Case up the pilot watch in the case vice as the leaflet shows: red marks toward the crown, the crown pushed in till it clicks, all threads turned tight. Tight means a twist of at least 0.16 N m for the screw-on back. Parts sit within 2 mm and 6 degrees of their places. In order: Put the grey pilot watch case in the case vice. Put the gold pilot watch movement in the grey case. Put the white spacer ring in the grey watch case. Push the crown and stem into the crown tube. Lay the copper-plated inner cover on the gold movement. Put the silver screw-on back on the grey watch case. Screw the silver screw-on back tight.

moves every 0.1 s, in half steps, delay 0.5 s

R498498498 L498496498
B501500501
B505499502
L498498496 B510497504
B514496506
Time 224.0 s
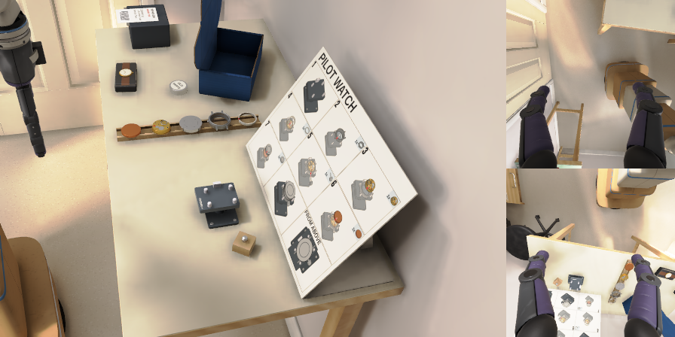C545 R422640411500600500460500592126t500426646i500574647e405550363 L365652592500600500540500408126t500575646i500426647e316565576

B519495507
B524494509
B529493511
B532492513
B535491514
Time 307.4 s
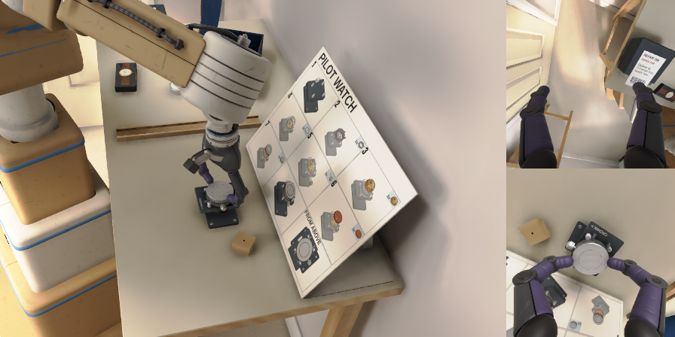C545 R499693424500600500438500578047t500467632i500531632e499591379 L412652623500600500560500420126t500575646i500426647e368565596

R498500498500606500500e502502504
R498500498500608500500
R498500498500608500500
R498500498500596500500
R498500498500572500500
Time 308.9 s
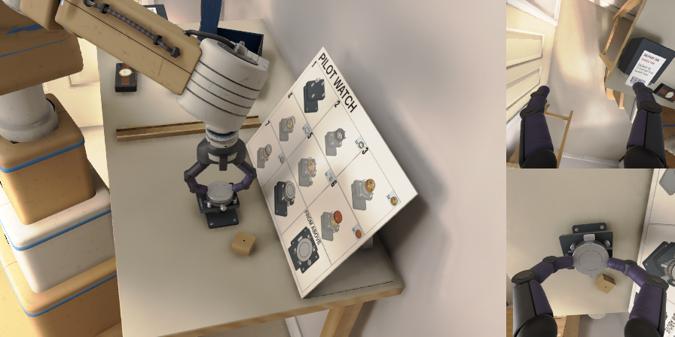C545 R499693424500600500599500513047t500468631i500532632e498593378 L412652623500600500560500420126t500575646i500426647e368565596

R498496498500392500500t500499501e505492509
R498498500500390500500i500501500
R498498498500390500500
R498496498500388500500
R498496498500390500500
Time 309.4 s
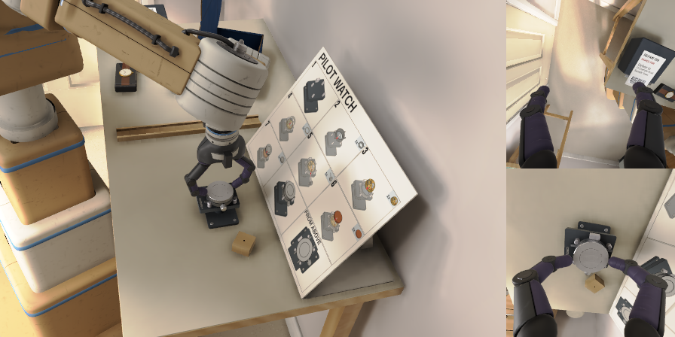C545 R499691424500600500593500537052t500465634i500534634e498593378 L412652623500600500560500420126t500575646i500426647e368565596

R498498498500388500500
R500498498500388498500e505494509
R498498498500388498500
R498498500500388500500
R498498500500388500500
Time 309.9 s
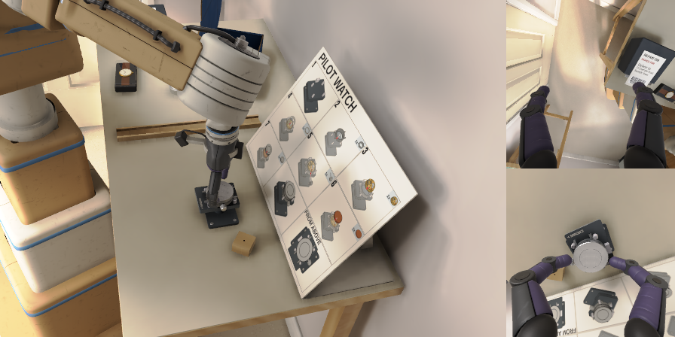C545 R499691424500600500519500598054t500464635i500535635e499591378 L412652623500600500560500420126t500575646i500426647e368565596

R500498500500386500500
R498496498500388498500
R498498498500390498500e505494509
R498498498500390500500
R498498498500388500500
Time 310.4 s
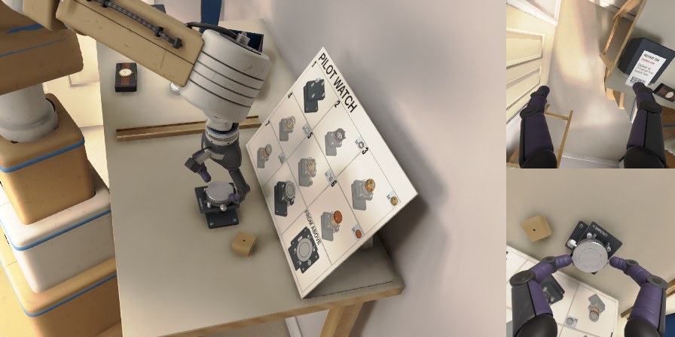C545 R499691424500600500426500568054t500464635i500535635e499590379 L412652623500600500560500420126t500575646i500426647e368565596

R498498498500386500500
R498498498500386498500
R498496500500386498500e505494509
R498496500500390500500
R498496500500388500500
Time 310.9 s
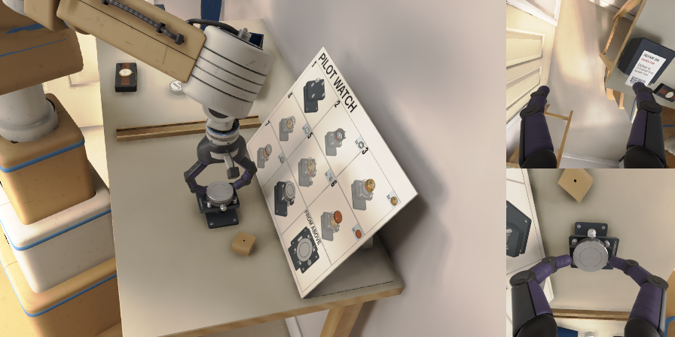C545 R499691424500600500404500473054t500464635i500535635e500589380 L412652623500600500560500420126t500575646i500426647e368565596

R498498498500388500500
R498498498500388500500
R498498498500390500500e505494507
R500498498500392500500
R500500500500406500500
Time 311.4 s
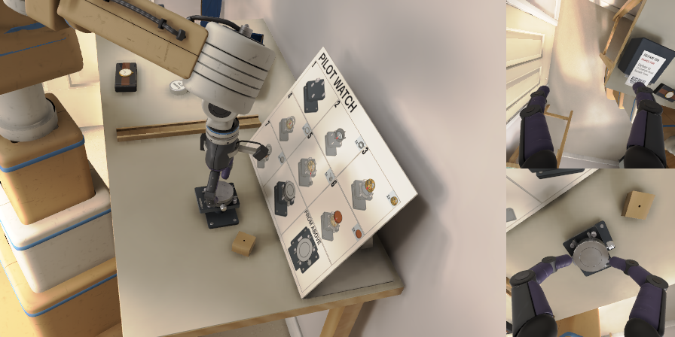C545 R499691424500600500483500401054t500464635i500535635e500588380 L412652623500600500560500420126t500575646i500426647e368565596

R498502500500424500500
R498504498500448500500
R498506498502468500500
R498506498
R498502498500496498500t500503498i500495496
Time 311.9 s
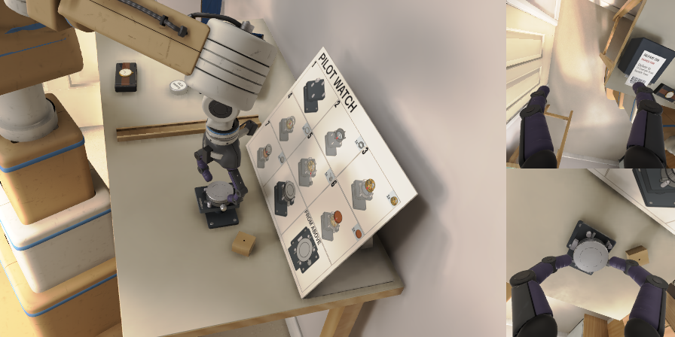C545 R499691423500600500574500432054t500464635i500535635e500587381 L412652623500600500560500420126t500575646i500426647e368565596

Rt500505496
R498498498500500500500i500500499
Rt500505499i500492499
Rt500505500i500489498
Rt500501502i500494500
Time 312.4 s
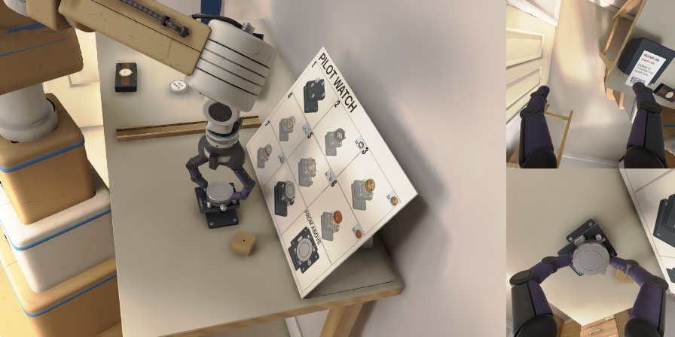C545 R499693424500600500592500461054t500465635i500535635e501588381 L412652623500600500560500420126t500575646i500426647e368565596

R498498500500504500500t500502500i500495499
R496500501500522500500
R496500499500544500500
R498500498500572500500e502500502
R498500498500594500500
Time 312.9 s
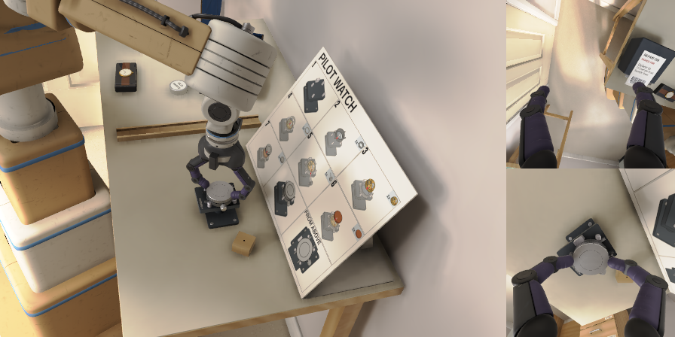C545 R499693423500600500592500462048t500468632i500532633e501588381 L412652623500600500560500420126t500575646i500426647e368565596

R498500500500604500500
R498500498502606500500
R498500498502608500500
R498500498500608500500e502502504
R498500500500608500500
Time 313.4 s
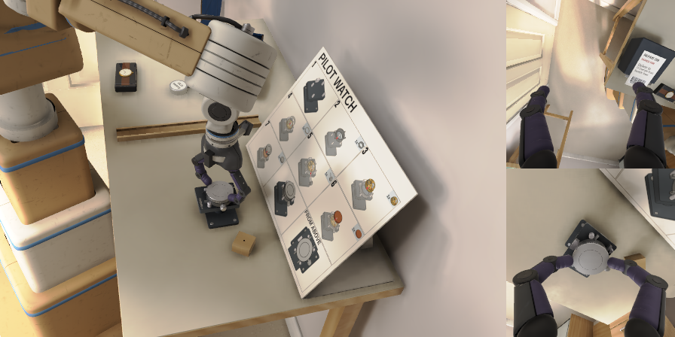C545 R499693423500600500577500436048t500467633i500532632e501588381 L412652623500600500560500420126t500575646i500426647e368565596

R498500500500608500500
R498500500502606500500
R498500498502608500500
R498500498500606500500e502500502
R498500498500606500500
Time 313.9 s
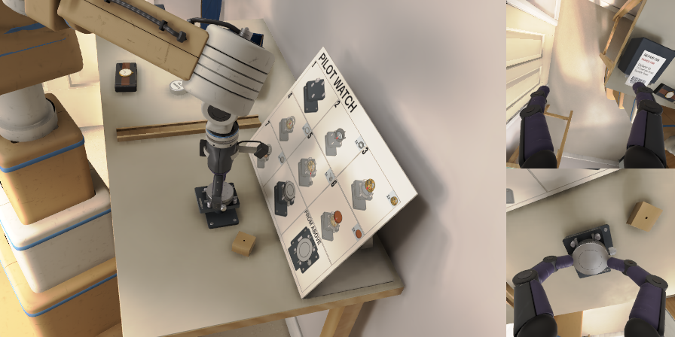C545 R499693423500600500483500401047t500467633i500531632e500589380 L412652623500600500560500420126t500575646i500426647e368565596

R498500500500606500500
R498500500500606500500
R498500498500606500500
R498500498500606500500
R498500498500606500500e502502504
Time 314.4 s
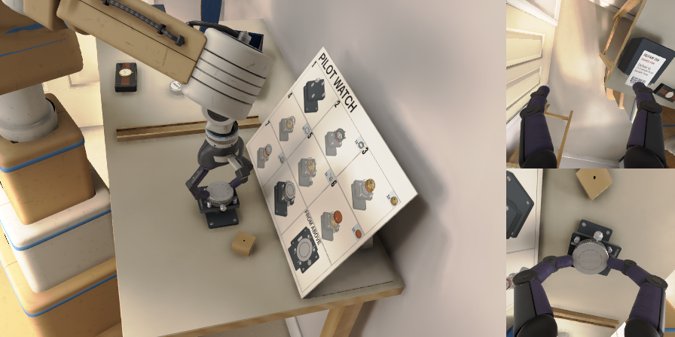C545 R499693423500600500414500449047t500467633i500531632e500590380 L412652623500600500560500420126t500575646i500426647e368565596

R498500498500606500500
R498500498500608500500
R498500498502608500500
R498500498502608500500
R498500498500606500500
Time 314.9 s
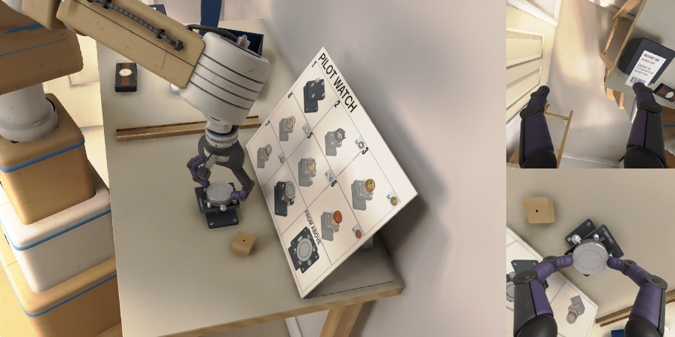C545 R499693424500600500409500541047t500467633i500531632e499592379 L412652623500600500560500420126t500575646i500426647e368565596

R498500498500606500500t500504498e503502510
R498500498500608500500
R498500498502606500500
R498502498502608500500
R498500498500606502500
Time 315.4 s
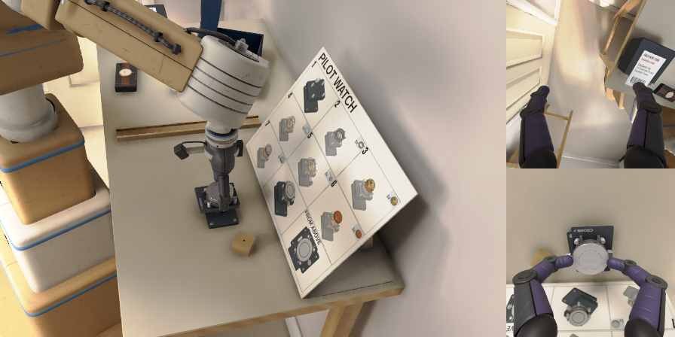C545 R499693424500600500482500598047t500467633i500531632e498592379 L412652623500600500560500420126t500575646i500426647e368565596

R498500498500604502500
R498500498500586500500
R498500498500564500500e503500506
R498500498500534500500
R498500498500514500500
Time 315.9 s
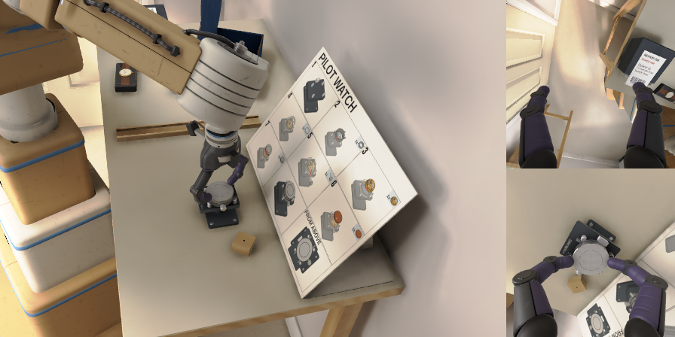C545 R499693424500600500576500565047t500468631i500532632e498593378 L412652623500600500560500420126t500575646i500426647e368565596

hold
hold
R498498498t500501500i500496499
R498494498500498500500i500499500
R498492498500486500500t500499502i500501502
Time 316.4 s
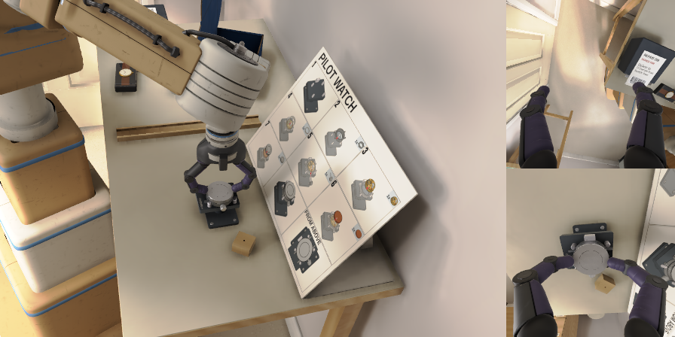C545 R499693424500600500599500514047t500468632i500532632e498593378 L412652624500600500560500420126t500575646i500426647e368565596

R498490498500468500500t500498502i500502503
R498490500500436500500i500502503
R498492500500406500500t500498501i500502502
R498496500500390500500
R500498498500388500500i500501500
R500498498500386500500t500499500e505494505
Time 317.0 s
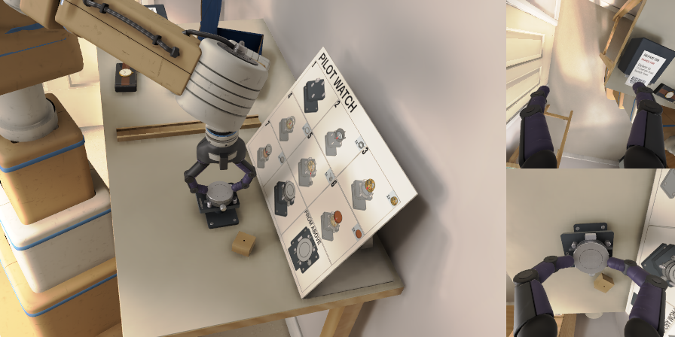C545 R499692423500600500598500520047t500468633i500532633e498593378 L412652623500600500560500420126t500575646i500426647e368565596

R498496498500388500500
R498496500500388500500t500499501
R498498498500390500500
R498498500500388498500
R498498498500390498500e505494507
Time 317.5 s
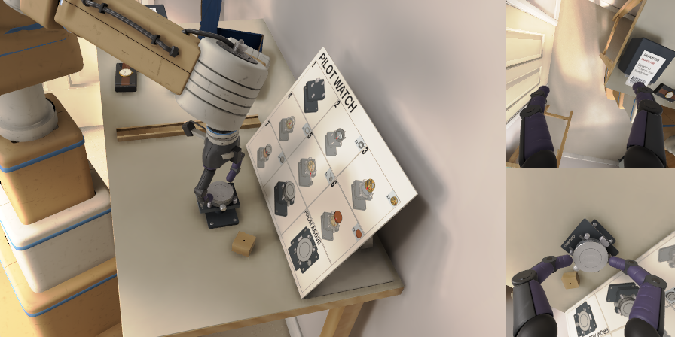C545 R499691424500600500556500583052t500465634i500535636e498593378 L412652623500600500560500420126t500575646i500426647e368565596

R498498498500388500500
R498498500500388500500
R498498500500386500500
R498498498500388500500
R498496498500386498500
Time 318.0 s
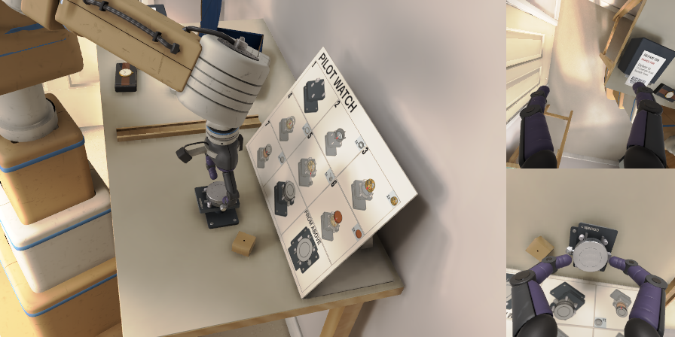C545 R499691424500600500450500586054t500464635i500535636e498592378 L412652623500600500560500420126t500575646i500426647e368565596

R498496498500388498500e505494509
R498498498500388500500
R500498500500386500500
R498498498500390500500
R498498498500388498500
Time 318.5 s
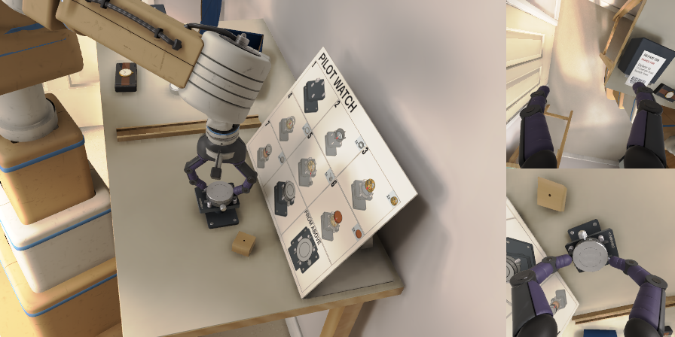C545 R499691424499600500401499513054t500464635i500535636e499591379 L412652623500600500560500420126t500575646i500426647e368565596

R498498498500388498500e505494507
R498496500500388500500
R498496500500388500500
R498498498500388500500
R498498498500388500500
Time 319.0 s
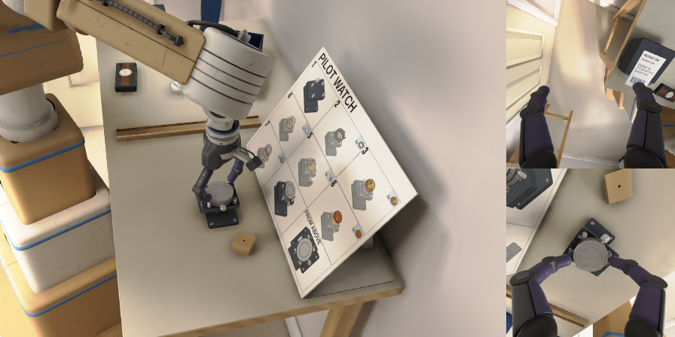C545 R499691424500600500445500416054t500464635i500535636e499590379 L412652623500600500560500420126t500575646i500426647e368565596

R498498498500390500500
R498500498500404500500e505494509
R500502498500426500500
R500504500500450500500
R498506498500468500500
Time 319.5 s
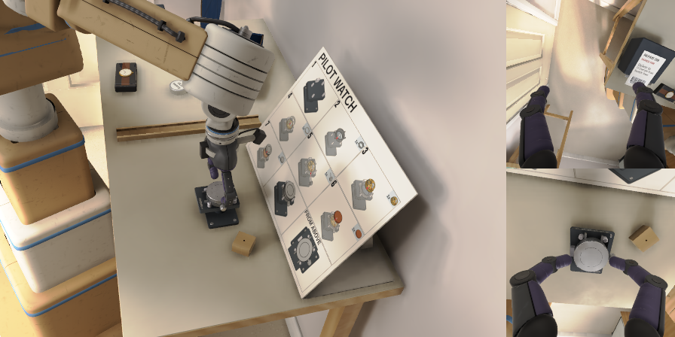C545 R499691424500600500542500409054t500464635i500535636e500589380 L412652623500600500560500420126t500575646i500426647e368565596

R498504498
R498502498500496500500t500503497i500496495
R498500500t500505495
Ri500501500
Rt500501501i500496501
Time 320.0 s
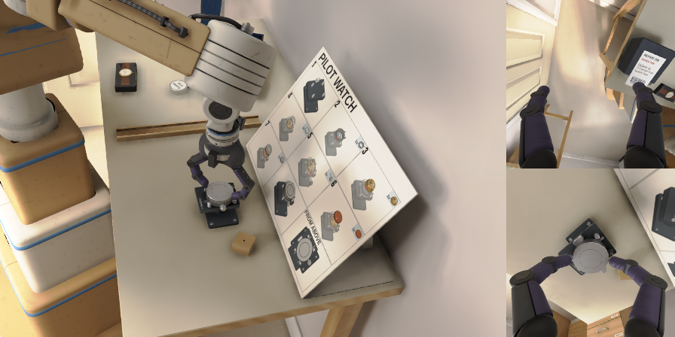C545 R499692424500600500590500455054t500464635i500535636e500588381 L412652623500600500560500420126t500575646i500426647e368565596

R498498498502504500500t500501502i500494500
R498498498502522500500i500493498
R498500498500544500500t500502500
R498500500500572500500t500502499i500495498
R498500500500590500500i500495498
R496500499500602500500
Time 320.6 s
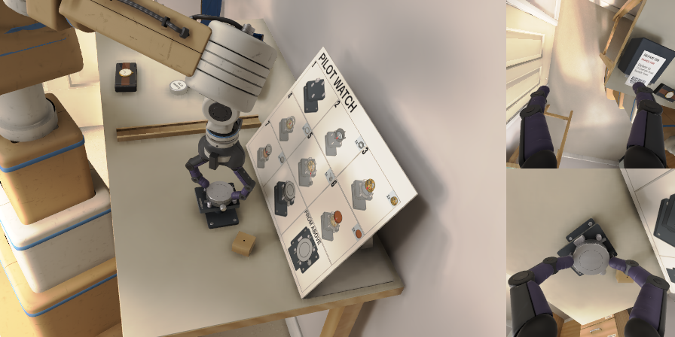C545 R499693424499600500592500462049t500468631i500534633e501589382 L412652623500600500560500420126t500575646i500426647e368565596

R496500499500604500500t500502499
R498500498500604500500e502500504
R498500500500604500500
R498500500500604500500
R498500500500602500500
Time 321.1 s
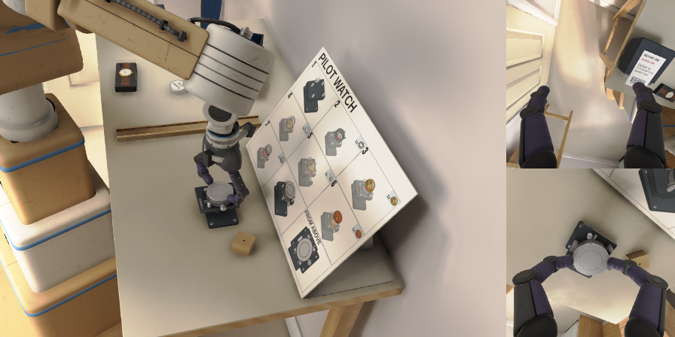C545 R499693424500600500564500423047t500467633i500532632e500589380 L412652623500600500560500420126t500575646i500426647e368565596

R498500500500602500500
R498500500500604500500
R498500500500604500500
R498498500500602500500e503502508
R498498498500602500500
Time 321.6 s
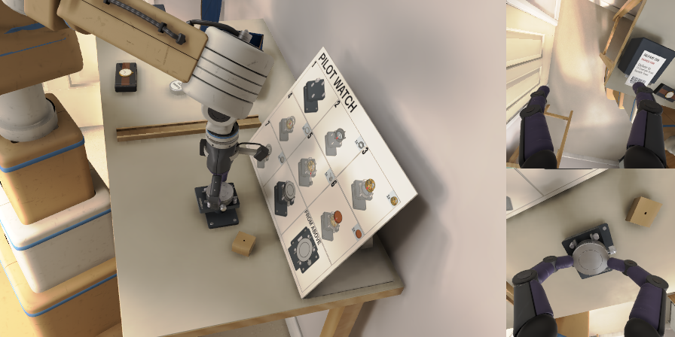C545 R499693423500600500476500403047t500467632i500531631e500590380 L412652623500600500560500420126t500575646i500426647e368565596

R498500498500604500500
R498500498500604500500
R498500498500604500500
R498500498500604500500t500504497i500495498
R498500498500604500500e502500504
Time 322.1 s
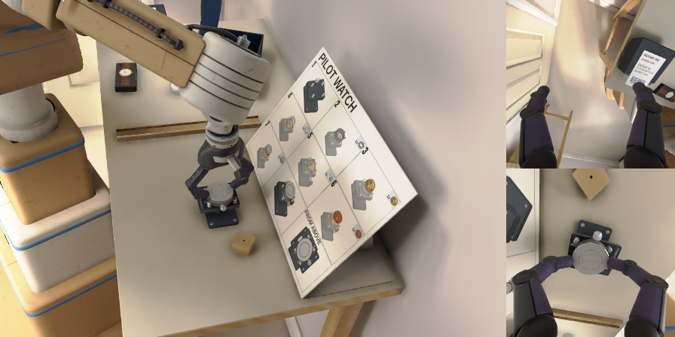C545 R499693424500600500408500461047t500467632i500531631e499591380 L412652623500600500560500420126t500575646i500426647e368565596

R498500498500602500500
R498498498500602500500
R498498498500602500500
R498498498500600500500
R498498498500584500500
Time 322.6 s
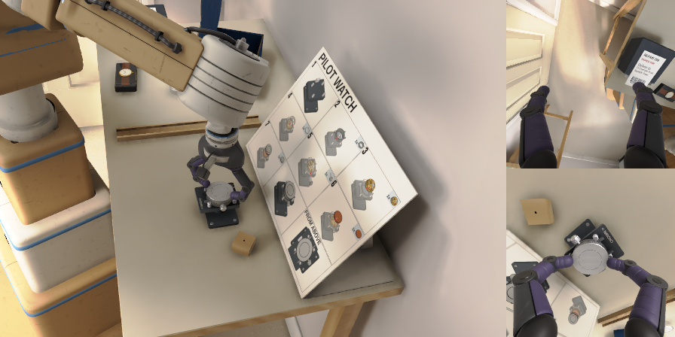C545 R499693424500600500415500552047t500467632i500531631e499592379 L412652623500600500560500420126t500575646i500426647e368565596

R498498500500562500500t500505499i500493498
R500500498500534500500t500504499i500494499
hold
R500500498
hold
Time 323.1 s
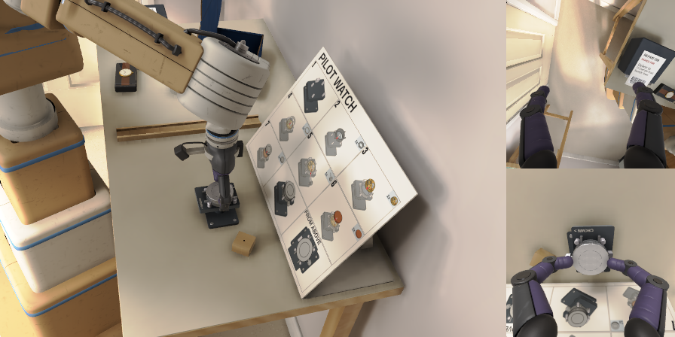C545 R499693424500600500480500598047t500467630i500531631e498593379 L412652623500600500560500420126t500575646i500426647e368565596

Rt500503499i500496499
R500496498t500501500i500499500
R500494498500498500500t500499502i500501501
R500490498500486500500t500497505i500503504
R498488500500470500500t500496505i500505505
R498490500500440500500t500497504i500505506e504492503
R498492500500412500500i500503503e507488505
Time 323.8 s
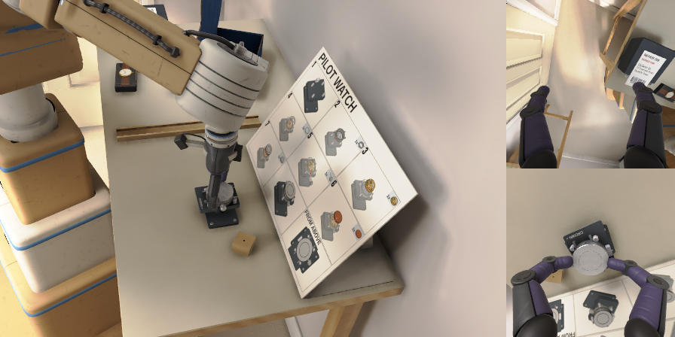C545 R499693424500600500518500598047t500467630i500531630e498594379 L412652624500600500560500420126t500575646i500426647e368565596

R498494500500398500500t500499501
R498496498500398500500
R498498498500398500500
R498498498500398500500
R498498498500396500500
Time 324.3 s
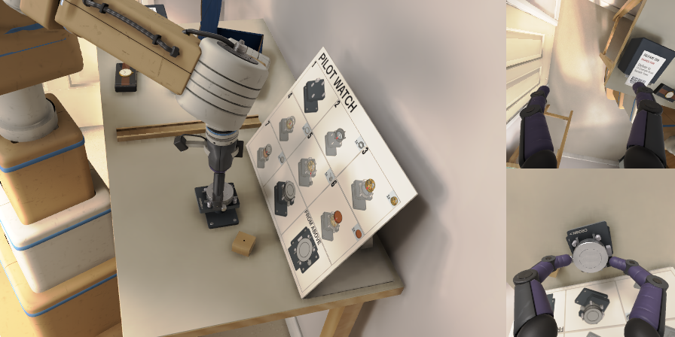C545 R499692424500600500503500600054t500464635i500535635e498592378 L412652623500600500560500420126t500575646i500426647e368565596

R498498498500396498500
R498498498500396498500
R498498498500396500500e505494507
R498498500500398500500
R500498500500394500500
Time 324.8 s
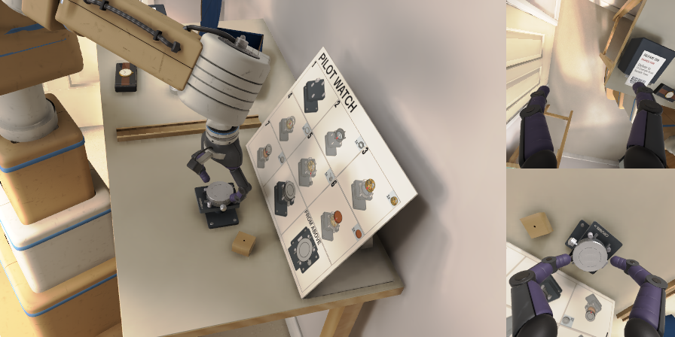C545 R499691424500600500417500556058t500463637i500537637e499591378 L412652623500600500560500420126t500575646i500426647e368565596

R498498500500396500500
R498498498500400498500
R498498498500412498500
R498500498500426500500
R500504500500450500500e505498507
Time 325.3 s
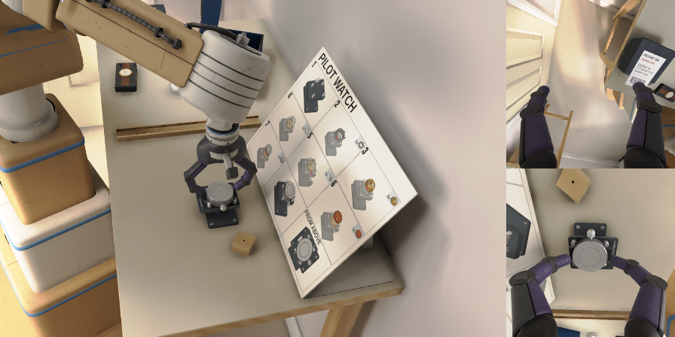C545 R499691423500600500403500475058t500463637i500537637e499590379 L412652623500600500560500420126t500575646i500426647e368565596

R498508498500468500500
R498508498
R498508498500496500500t500502498i500495494
Rt500506494
R498500500t500505494i500495495
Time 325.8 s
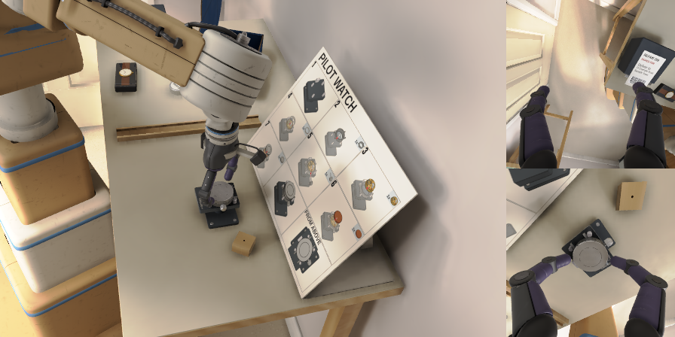C545 R499691424500600500457500410058t500463637i500537637e499591379 L412652623500600500560500420126t500575646i500426647e368565596

R498498500t500504498i500496500
Rt500507501i500487498
Rt500513499i500478493
R498496500502502500500t500516497i500475491
R498496500502512500500t500516494i500476488
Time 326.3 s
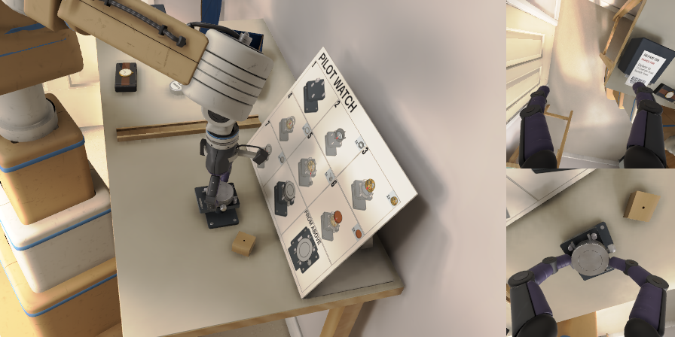C545 R499694423500600500477499403052t500465634i500534633e500591380 L412652623500600500560500420126t500575646i500426647e368565596

R498498500500522500500t500516493
R498498500500528500500
R498498500500530500500
R498498498500530500500
R498498498500528500500
